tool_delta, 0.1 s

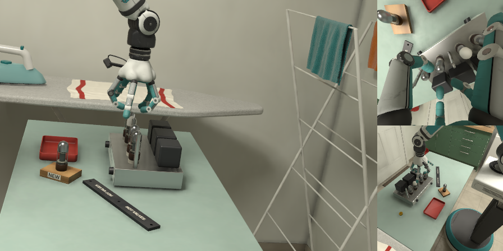R -101 413 1493, 0 100 -1, 97 1 25, 47, tips 0 -31 133, 113 -36 129, 18 26 133, -18 25 133, -113 -37 129. Camera 603, 4 28 96, 99 -14 0

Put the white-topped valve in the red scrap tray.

R544508507500501505501t500499500i500500500m500500500r500500500l500500500
